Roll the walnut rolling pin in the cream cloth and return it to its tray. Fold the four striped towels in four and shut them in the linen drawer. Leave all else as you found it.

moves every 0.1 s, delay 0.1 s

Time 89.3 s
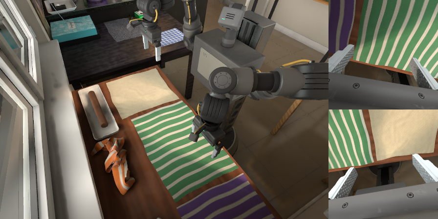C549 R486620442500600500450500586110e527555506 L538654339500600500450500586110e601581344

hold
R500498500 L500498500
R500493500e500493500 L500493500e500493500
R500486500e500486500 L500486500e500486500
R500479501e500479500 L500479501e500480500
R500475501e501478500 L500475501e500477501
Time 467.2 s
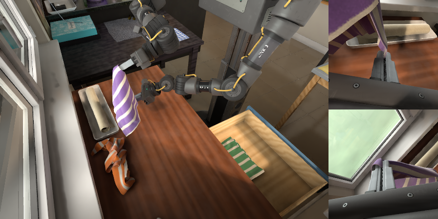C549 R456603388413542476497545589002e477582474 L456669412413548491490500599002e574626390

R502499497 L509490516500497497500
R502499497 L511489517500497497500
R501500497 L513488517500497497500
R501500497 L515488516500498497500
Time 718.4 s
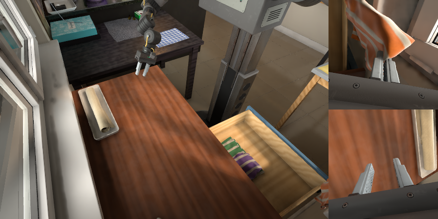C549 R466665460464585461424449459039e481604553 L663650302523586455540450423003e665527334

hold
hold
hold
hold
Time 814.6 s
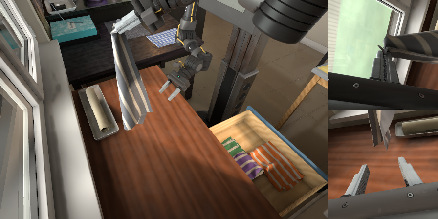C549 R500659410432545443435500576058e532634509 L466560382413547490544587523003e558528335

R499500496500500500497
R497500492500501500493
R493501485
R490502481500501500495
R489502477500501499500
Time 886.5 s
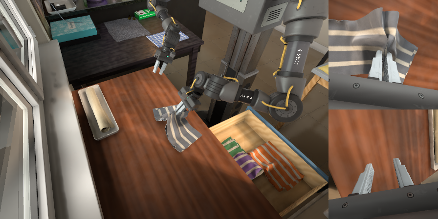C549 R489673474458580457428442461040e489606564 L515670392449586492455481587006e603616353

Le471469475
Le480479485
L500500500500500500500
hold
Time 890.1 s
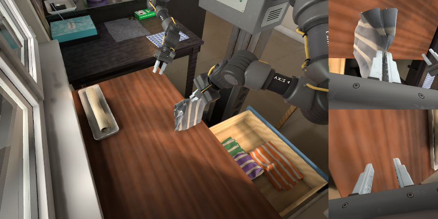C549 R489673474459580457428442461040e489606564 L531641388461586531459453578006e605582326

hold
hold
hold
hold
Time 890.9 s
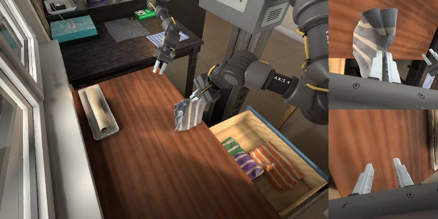C549 R489673474459580457428442461040e489606564 L531641388461586531459453578006e605582326

hold
hold
hold
hold
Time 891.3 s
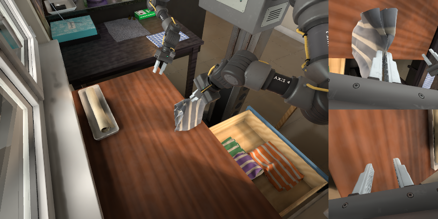C549 R489673474459580457428442461040e489606564 L531641388461586531459453578006e605582326

hold
L504500501501500501500
L508500502502500501500
L514500504503501501500e516496497
L519500507504501501500
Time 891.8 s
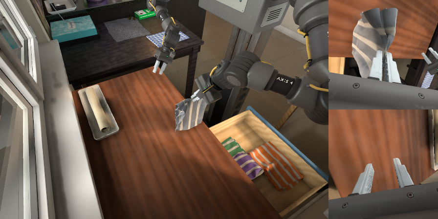C549 R489673474459580457428442461040e489606564 L533641388460586533460451578006e607582326

L524500509504501501500
L527500510504500501500
L528500511504501501500
L529500512505501501500
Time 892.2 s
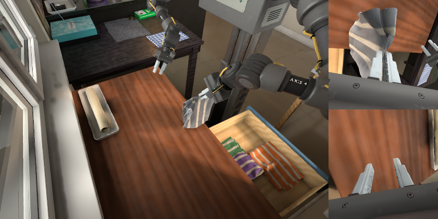C549 R489673474459580457428442461040e489606564 L541641391459584537461448576006e616581325

L527500512504501501500
L526500512504500501500
L524500513
L522501514502500501500
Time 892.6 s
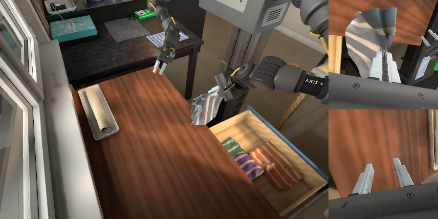C549 R489673474459580457428442461040e489606564 L553641396458581542462443573006e627579326

L521503515502501501500
L521505516
L516504513502500500500
L511503509
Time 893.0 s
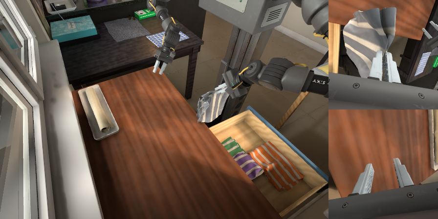C549 R489673474459580457428442461040e489606564 L562642402458579544463441572006e635579328

L507502508501500501500e501494499
L506502510501501501500e490486492
L506503507e483478487
L509505506501500500500e485480488
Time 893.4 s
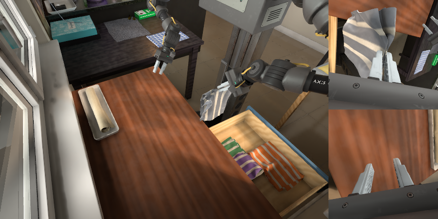C549 R489673474458580457428442461040e489605564 L565643406458578545464439571006e635577327

L513507508501499500500e494490495
L515509511e501502501
L512510511501500501500e505508504
L508512508
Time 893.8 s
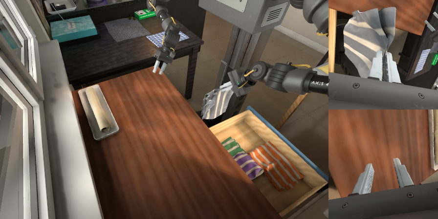C549 R489673474459580457428442461040e489605564 L569646409457578546464439570006e632573324

L503514506
L501518505
L501522504
L501526503
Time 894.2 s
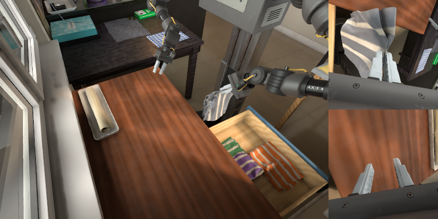C549 R489673474459580457428442461040e489606564 L571653412457577546464438570006e632577326

L501528503
L501530503
L501530503
L500529502
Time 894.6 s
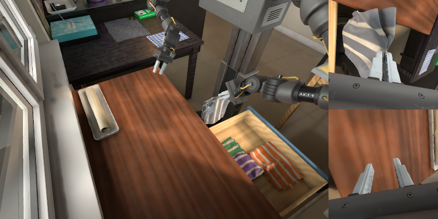C549 R489673474459580457428442461040e489606564 L571665413457577546464438570006e631584329

L500527501
L501525499
L501524496
L503524493501500500500e496506503
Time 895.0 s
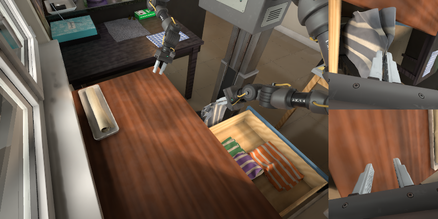C549 R489673474459580457428442461040e489606564 L571674413457577546464438570006e630590332

L506524489
L508524484
L509523482
L510521480501501500500
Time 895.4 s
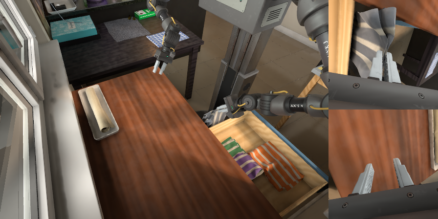C549 R489673474459580457428442461040e489605564 L573684409457577547464437569006e630592334

L511520479
L511517479
L510515479500500499500
L510513479
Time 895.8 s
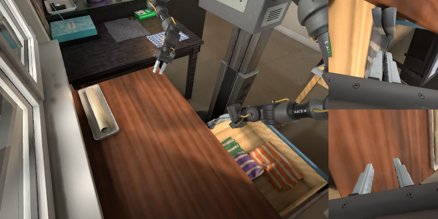C549 R489673474459580457428442461040e489606564 L578693400457576548465437569006e631592334

L511511478
L513509476
L513508474
L514508473500501499500e501493496
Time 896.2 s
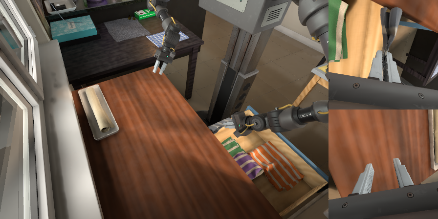C549 R489673474459580457428442461040e489605564 L582697391458577548465437569006e633590333

L514508473
L513506475
L513506478
L510504483
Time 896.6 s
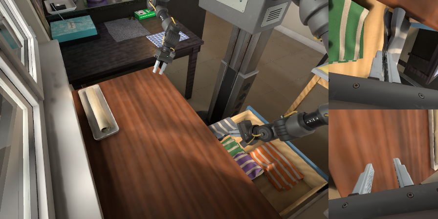C549 R489673474459580457428442461040e489606564 L587700381459577549465437569006e635588332

L506503487501500500500
L503501492
hold
hold
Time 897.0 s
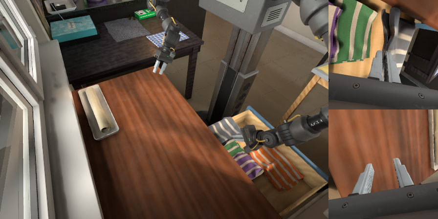C549 R489673474459580457428442461040e489606564 L590701376459577549465437569006e636587332

hold
hold
hold
hold
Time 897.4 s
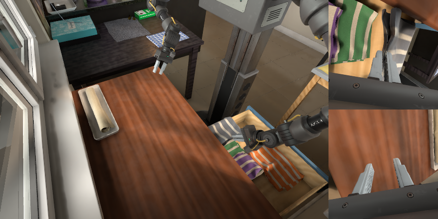C549 R489673474459580457428442461040e489606564 L590701376459577549465437569006e636587332

hold
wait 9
L501501498
L503503495
L505505491501500500500
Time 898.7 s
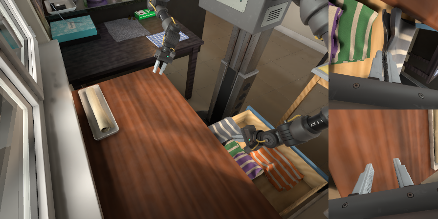C549 R489673474459580457428442461040e489606564 L590702375459577549465437569006e636587332

L507507487
L509509483501501500500
L510510482501501500500
L510511481502500500500
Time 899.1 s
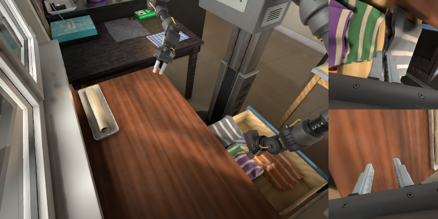C549 R489673474459580457428442461040e489606564 L593705370459576551465436568006e635588332

L510511480
L510511481501500500500
L509510483
L509508485501500500500
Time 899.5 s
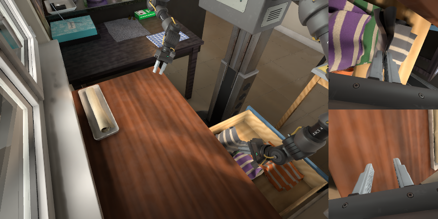C549 R489673474459580457428442461040e489606564 L597709362459575552465434567006e635591334

L508507485
L507507486501501500500
L507508486
L507508486
